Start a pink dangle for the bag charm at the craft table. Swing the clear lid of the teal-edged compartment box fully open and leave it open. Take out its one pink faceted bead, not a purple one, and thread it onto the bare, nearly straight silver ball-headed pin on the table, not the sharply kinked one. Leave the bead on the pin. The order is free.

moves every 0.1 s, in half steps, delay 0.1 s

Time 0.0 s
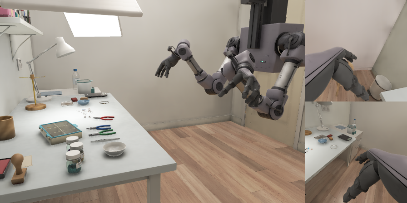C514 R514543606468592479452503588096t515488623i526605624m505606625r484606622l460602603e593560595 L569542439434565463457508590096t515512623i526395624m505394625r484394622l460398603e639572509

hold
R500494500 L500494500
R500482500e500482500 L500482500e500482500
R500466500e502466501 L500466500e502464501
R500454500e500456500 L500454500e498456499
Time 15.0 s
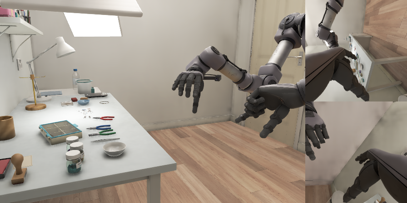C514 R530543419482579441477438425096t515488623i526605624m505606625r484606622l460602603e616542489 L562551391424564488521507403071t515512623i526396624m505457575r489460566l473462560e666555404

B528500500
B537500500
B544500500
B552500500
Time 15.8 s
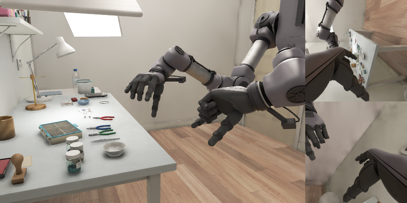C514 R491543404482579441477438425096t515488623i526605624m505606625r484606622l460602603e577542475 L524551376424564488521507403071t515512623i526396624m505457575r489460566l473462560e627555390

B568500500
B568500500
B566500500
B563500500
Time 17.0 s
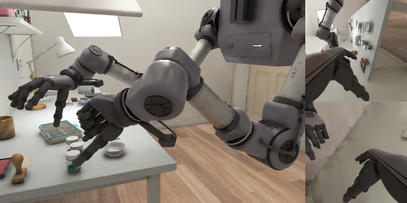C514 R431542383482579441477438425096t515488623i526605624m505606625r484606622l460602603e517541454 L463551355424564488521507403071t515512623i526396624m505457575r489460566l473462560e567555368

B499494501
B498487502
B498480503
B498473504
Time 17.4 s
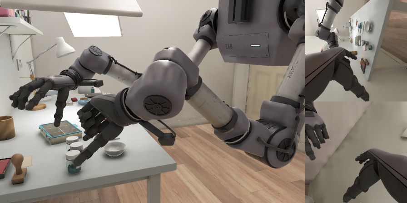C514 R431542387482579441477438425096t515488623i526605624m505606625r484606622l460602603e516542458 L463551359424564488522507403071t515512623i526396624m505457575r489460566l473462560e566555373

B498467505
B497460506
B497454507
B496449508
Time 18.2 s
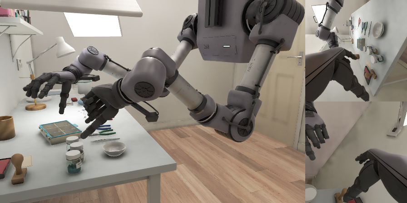C514 R421542421485579440481438424096t515488623i526605624m505606625r484606622l460602603e503541496 L455551394425564484526507404071t515512623i526396624m505457575r489460566l473462560e557555413

B495431510
B494430511
B494429511
B495430511
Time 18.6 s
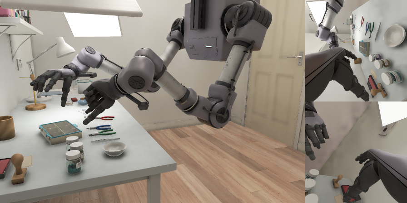C514 R413542448487579440483438423096t515488623i526605624m505606625r484606622l460602603e493541523 L447551423426564481530507405071t515512623i526396624m505457575r489460566l473462560e550555442

B495429511
B495432511
B495432511
B495435510
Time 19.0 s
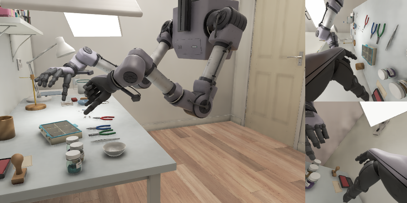C514 R404542472489579439486438423096t515488623i526605624m505606625r484606622l460602603e482541549 L440551448426564479533507406071t515512623i526396624m505457575r489460566l473462560e541555470

B495439509
B495443508
B496447508
B496453508
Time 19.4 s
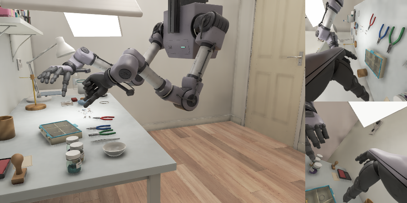C514 R397542489490579439488438422096t515488623i526605624m505606625r484606622l460602603e472542571 L433551466427564477535507407071t515512623i526396624m505457575r489460566l473462560e533555494

B497459507
B497464505
B497470504
B498477504
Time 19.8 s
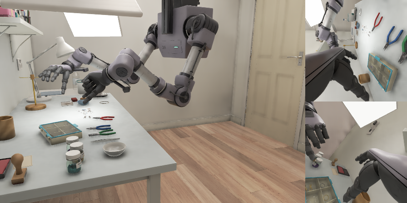C514 R391542503491579439489438422096t515488623i526605624m505606625r484606622l460602603e465542585 L428551480427564476537507407071t515512623i526396624m505457575r489460566l473462560e528555508

B499484503
B499491501
hold
hold
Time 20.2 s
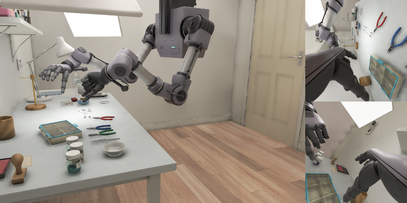C514 R390542505492579439490438422096t515488623i526605624m505606625r484606622l460602603e463542589 L427551483427564476537507407071t515512623i526396624m505457575r489460566l473462560e527555513

hold
hold
hold
hold
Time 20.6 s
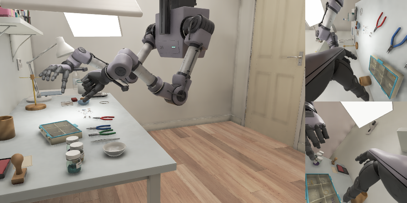C514 R390542505492579439490438422096t515488623i526605624m505606625r484606622l460602603e463542588 L427551482427564476537507407071t515512623i526396624m505457575r489460566l473462560e527555512

hold
R499510502 L499510502
R497524503 L497524503
R497542503 L498542506
R496552505 L498554506
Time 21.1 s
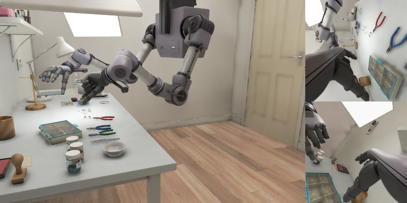C514 R390546505492579439490438422096t515488623i526605624m505606625r484606622l460602603e463543590 L427555483427564476537507407071t515512623i526396624m505457575r489460566l473462560e528556514

R496558505500498500500 L498558506
R496562505 L496560507500498500500
R495562506 L496562507
R496558507 L496558507
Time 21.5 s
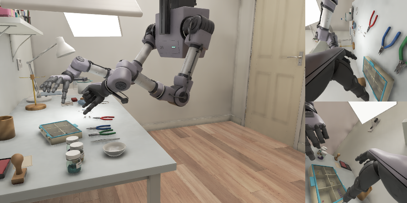C514 R389559506492579439490438422096t515488623i526605624m505606625r484606622l460602603e463544593 L426568484427564475538507408071t515512623i526396624m505457575r489460566l473462560e530558518

R496542505 L496544505
R496530502 L497528503
R499514502 L499514502
L500504500
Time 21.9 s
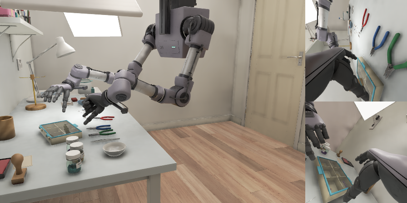C514 R388568507492579439490438422096t515488623i526605624m505606625r484606622l460602603e462545595 L425576485427564475538507408071t515512623i526396624m505457575r489460566l473462560e531559520

R500500500
hold
hold
hold
R500506494 L498508499
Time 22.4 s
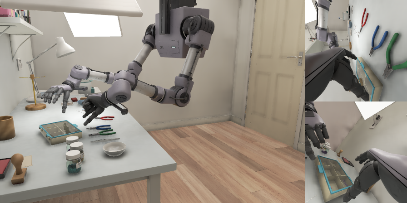C514 R388568507492579439490438422096t515488623i526605624m505606625r484606622l460602603e462545595 L425576485427564475538507408071t515512623i526396624m505457575r489460566l473462560e531559520

R498516490 L494518498
R496526483 L490530496
R496534478 L487536497
R497536476 L485538495
